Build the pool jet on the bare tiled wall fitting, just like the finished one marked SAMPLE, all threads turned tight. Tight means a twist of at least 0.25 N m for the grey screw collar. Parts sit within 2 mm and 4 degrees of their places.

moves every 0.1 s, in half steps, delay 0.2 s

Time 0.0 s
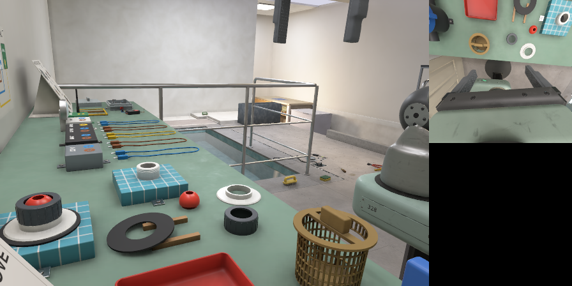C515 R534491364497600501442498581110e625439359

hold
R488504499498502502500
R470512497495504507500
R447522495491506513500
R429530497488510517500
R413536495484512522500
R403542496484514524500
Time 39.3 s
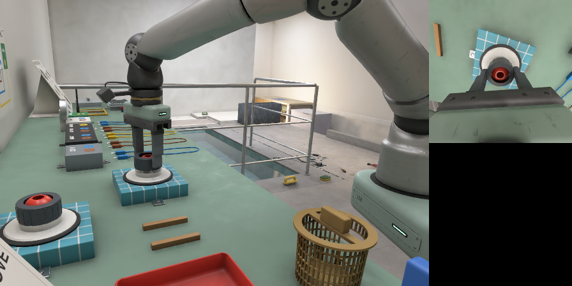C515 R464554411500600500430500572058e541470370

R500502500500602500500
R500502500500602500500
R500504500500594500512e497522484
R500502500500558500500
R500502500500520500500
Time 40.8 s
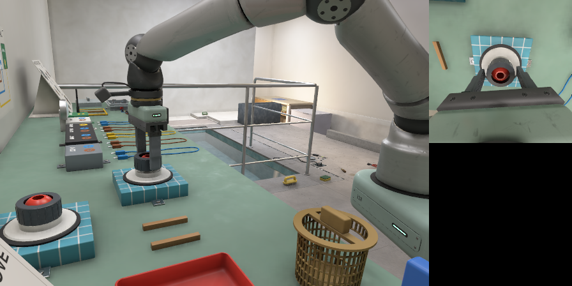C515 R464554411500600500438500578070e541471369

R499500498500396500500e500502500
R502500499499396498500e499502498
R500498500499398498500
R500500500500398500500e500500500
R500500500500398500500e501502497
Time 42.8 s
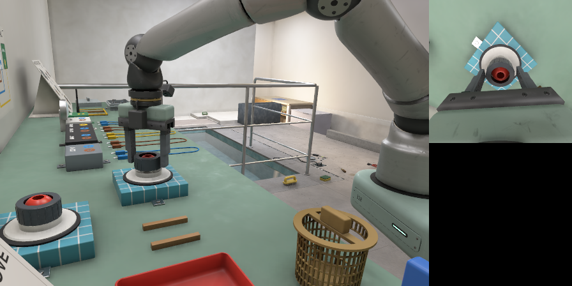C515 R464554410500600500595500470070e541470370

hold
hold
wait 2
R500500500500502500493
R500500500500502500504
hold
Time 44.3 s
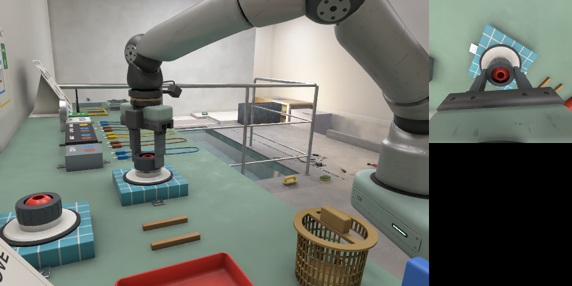C515 R464554411500600500579500439058e540472368

R502500499502606499500
R502500499502606499500
R502500499500606500500
R502500499502608499500
R502500499502608499500
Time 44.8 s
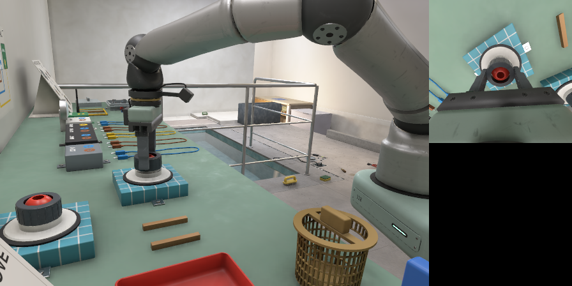C515 R464554411500600500488500401058e539479363

R502500499502606499500
R502500499502606499500
R502500499502608499500
R502500499500608500500
R501500497500606500500
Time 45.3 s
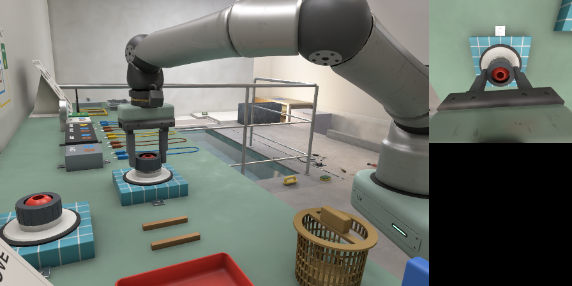C515 R464554411500600500409500459058e538486359

R501500497502606499500e498508496
R501500497500606500500
R499500498500608500500
R499500498500608500500e501496502
R499500498500606500500
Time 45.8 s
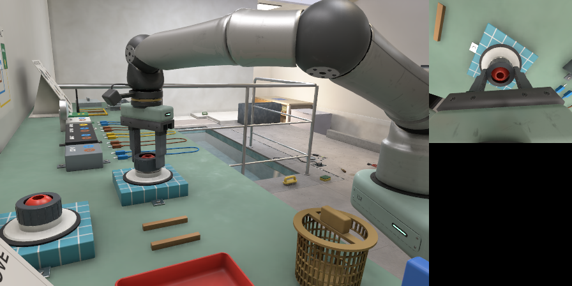C515 R464554411500600500418500558058e537490357

R499500498500608500500
R499500498500608500500
R500500500500606500500
R500500500500600500512
R500500500500562500500
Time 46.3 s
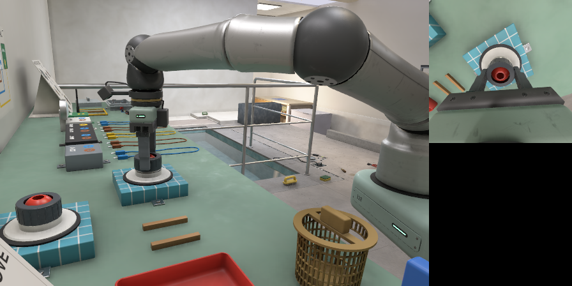C515 R464554411501600500509500600058e537493357

hold
hold
R500500500500492500500
R500500500500456500500
R500500500500418500500
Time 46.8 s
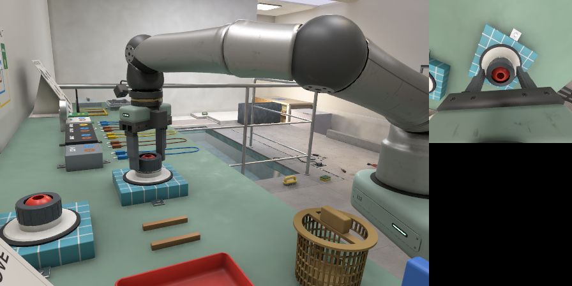C515 R464554410500600500554500584070e536495356

R500500500500402500500
R500500500500400500500
R500500500500400500500
R498498501500400500500
R500500500500400500500
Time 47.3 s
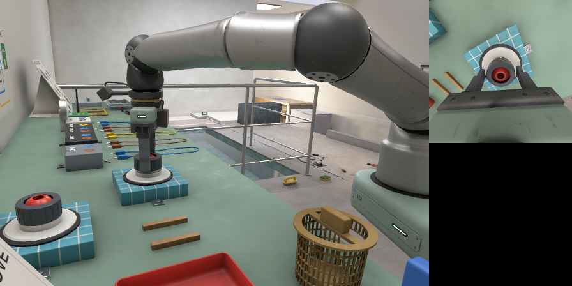C515 R464555410501600500485500599070e537491357

R500500500500400500500
R500500500500400500500
R500500500500400500500e504484507
R500500500500398500500
R501498502500398500500
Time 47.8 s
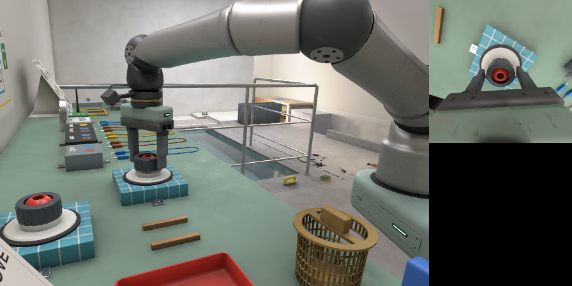C515 R464555410500600500410500543070e538484360

R501500502499400498500
R500500500499400498500
R499500498500398500500
R500498500500400500500
R500500500500400500500
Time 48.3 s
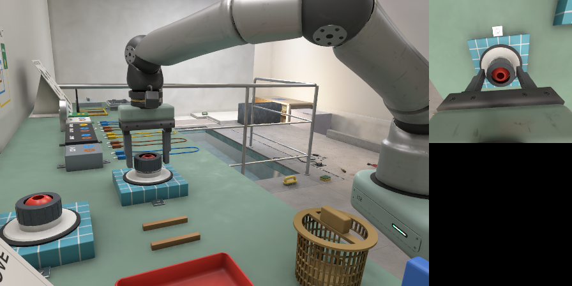C515 R464555411501600500414501449070e539478363

R500500500500400500500
R502500499500400500500
R500500500500400500500
R498498501500400500500e501490511
R500500500500400500500
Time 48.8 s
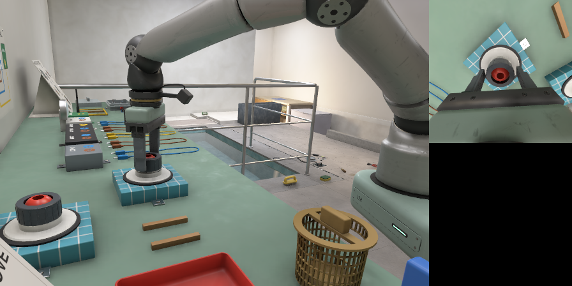C515 R464555410500600500494500400070e541472368

R502500499500400500500e500500500
R501498502500406500500e498504496
R499502498502442499500
R500500500500480500500
hold
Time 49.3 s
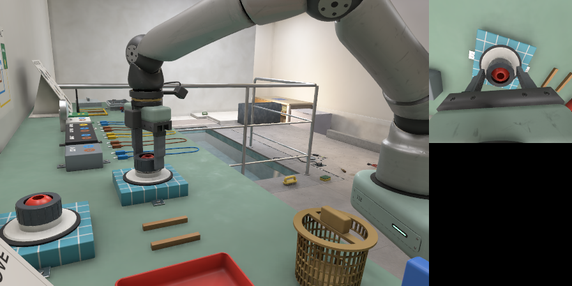C515 R464554410500600500578500437070e541470370

R500500500500502500482
hold
hold
hold
hold
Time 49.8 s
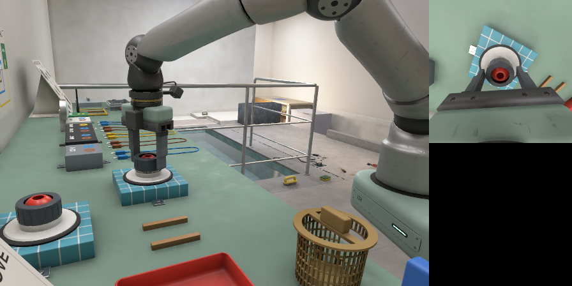C515 R464555410500600500583500444070e541470370

hold
hold
R500500500500500500493
R500500500500500500504
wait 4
R500500500500542500500
R500500500500586500500
R502500499500600500500
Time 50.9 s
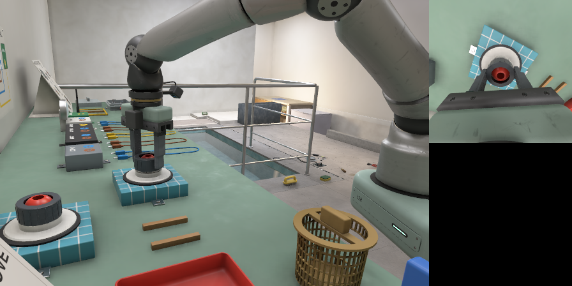C515 R464555411500600500583500444059e541470370

R502500499500600500500
R502500499500600500500
R502500499500600500500
R502500499500600500500
R502500499500600500500
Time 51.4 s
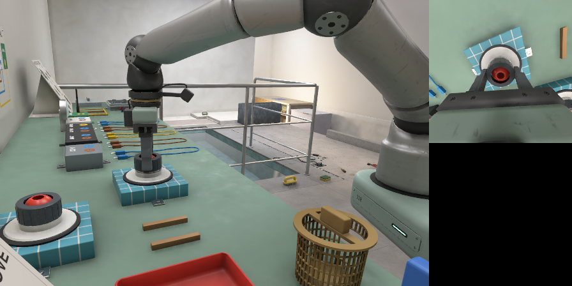C515 R464555411500600500506500400059e540477365

R502500499500600500500
R502500499500600500500
R502500499500600500500
R502500499500600500500
R502500499500600500500
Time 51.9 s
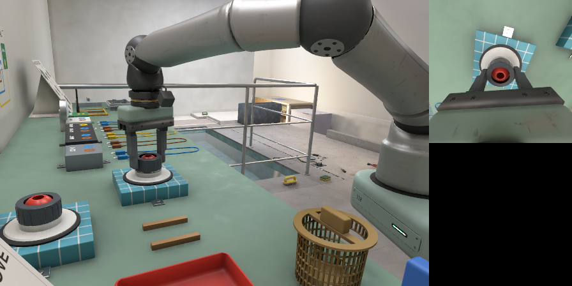C515 R464555411500600500421500438059e538483361

R502500499502600499500
R502500499502602499500
R502500499500602500500
R500500500500600500500e499506498
R500500500500600500500
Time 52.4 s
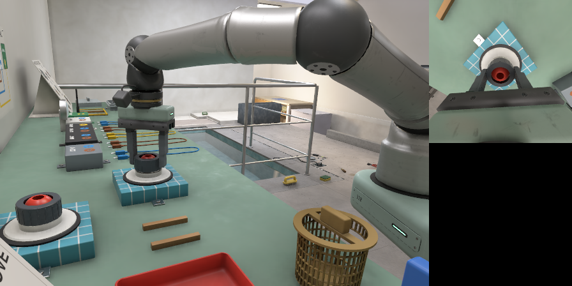C515 R464555411500600500405500531059e537489358

R499500498500600500500
R499500498500600500500e503492501
R500500500500600500500
R500500500500600500500
R500500500502600499500
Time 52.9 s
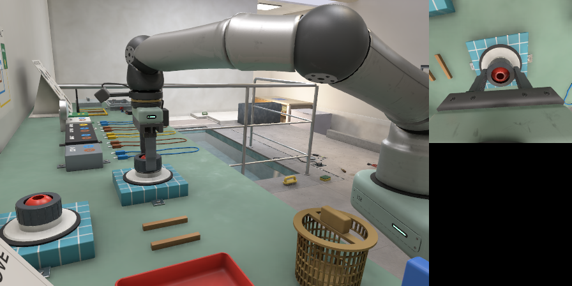C515 R464555411500600500472500596059e537491358

R500500500502594499512
R500500500500558500500
hold
R500500500502502499500
R500500500502494499500
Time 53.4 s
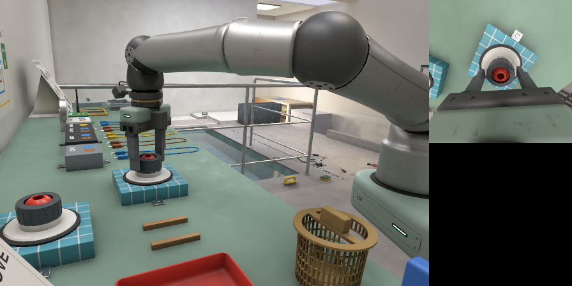C515 R464555410500600500552500586071e537494356

R500500500500456500500
R501500502500418500500
R500500500500402500500
R500500500500400500500
R500500500500400500500
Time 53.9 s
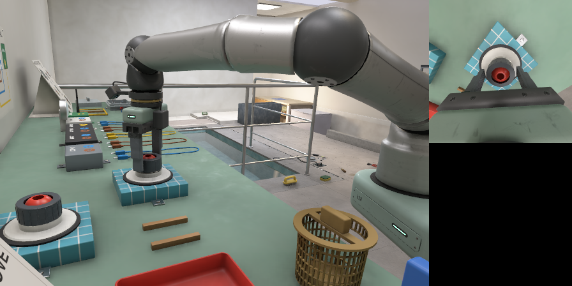C515 R464555411500600500522500597071e537492357

R500500500500400500500
R500500500500400500500
R500500500500398500500
R500500500499398498500
R500500500499400498500
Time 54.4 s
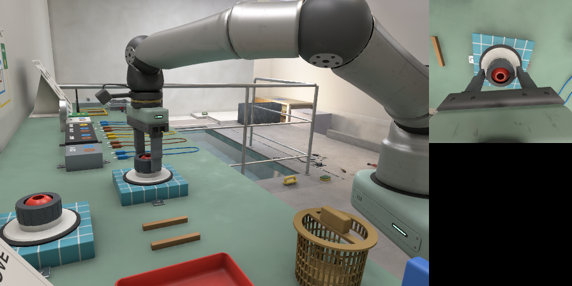C515 R464555411500600501432500573071e538486359

R500498500500400500500
R500498500500400500500
R500500500500400500500
R500500500500400500500
R500500500500400500500
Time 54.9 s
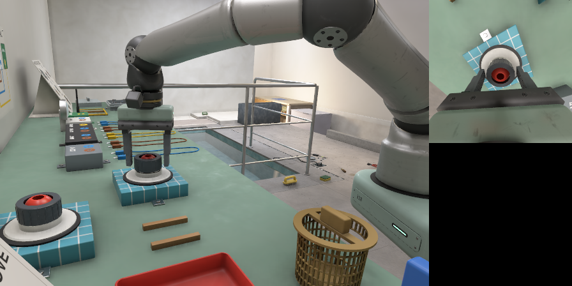C515 R464555411500600500401500485071e539479363

R500500500500400500500
R500500500499400498500
R500498500499400498500
R501500502500400500500e503484514
R500500500500400500500e504490507
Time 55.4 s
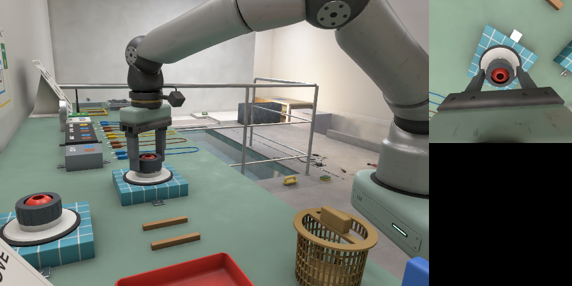C515 R464555410500600500457500410071e540472368

R499500498500400500500e501498502
R500500500500400500500e501498502
R502500499500400500500e501502497
R500500500500406500500
R500500500500442500500
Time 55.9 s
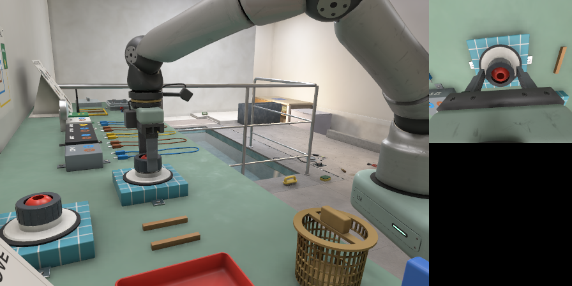C515 R464555410500600500551500414071e541470370

R499498503500482500500
hold
R500502500500500500482
R500500500
hold
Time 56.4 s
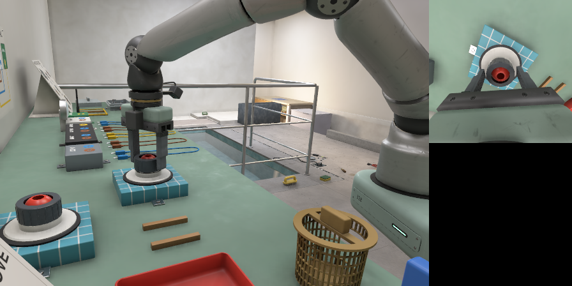C515 R464555411500600500583500445071e541469371

hold
hold
R500500500500500500493
R500500500500500500504
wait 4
R500500500500544500500
R500500500500588500500
R500500500500600500500
R500500500500600500500
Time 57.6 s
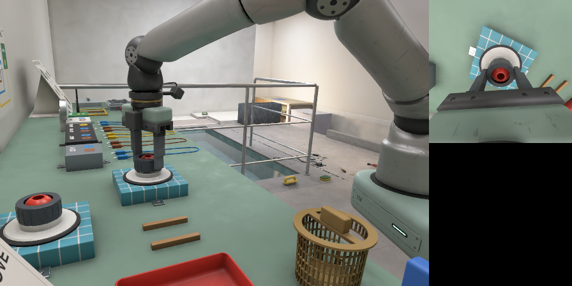C515 R464555411500600500575500434058e541470370

R500500500500600500500
R500500500500600500500
R500500500500600500500
R500500500502600499500
R500500500502600499500
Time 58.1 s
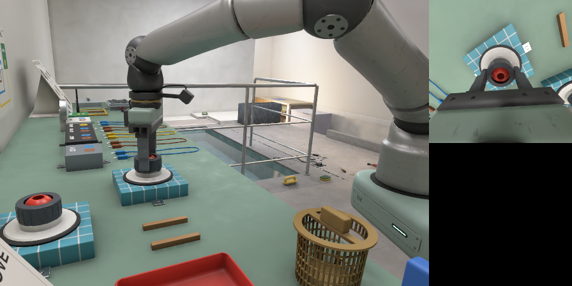C515 R464555411500600500488500401058e539477364

R500500500502602499500
R500500500502602499500
R500500500502600499500
R500500500502600499500
R500500500502600499500
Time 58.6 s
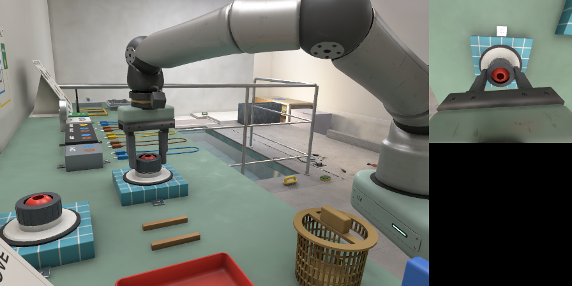C515 R464555411500600500411500455058e538484360

R500500500500600500500
R500500500500600500500
R500500500500600500500e498510496
R500500500500600500500e500500500
R500500500500602500500
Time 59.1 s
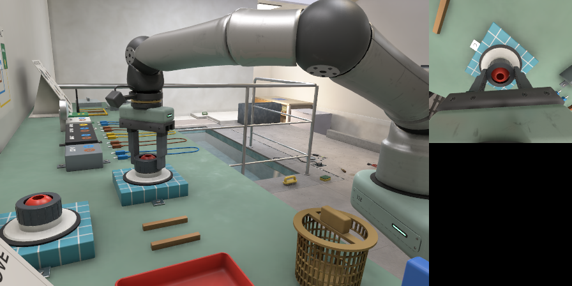C515 R464555411500600500412500548058e537490358

R500500500500602500500e500500500
R502500499500600500500e501494502
R502500499500600500500
R502500499500602500500
R502500499500594500512
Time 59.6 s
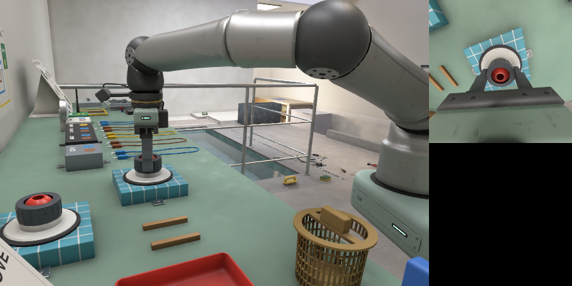C515 R464555411500600500490500599058e537490358

R500500500500556500500
R502500499500520500500
R500500500
R500500500500492500500
R500500500500456500500
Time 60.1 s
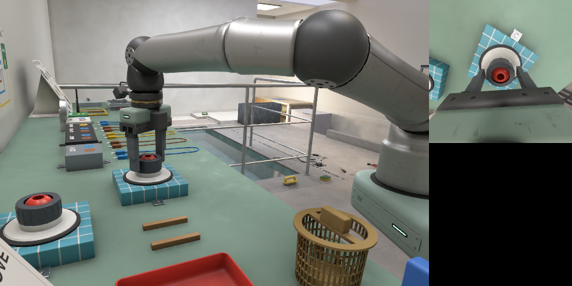C515 R464555411500600500553500585070e537493356

R500500500500418500500
R500500500500402500500
R500500500500400500500
R500500500500400500500
R500500500500400500500
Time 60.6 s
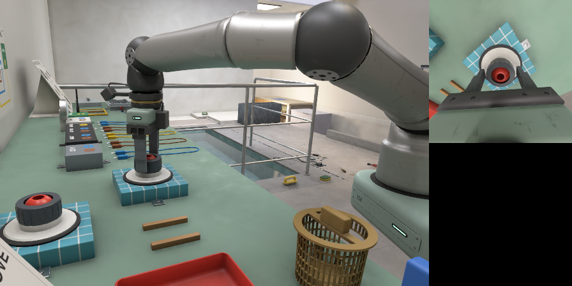C515 R464555410500600500503500600070e537490358

R501498502500400500500
R500500500500400500500
R500500500500400500500
R500500500500400500500
R500500500500402500500
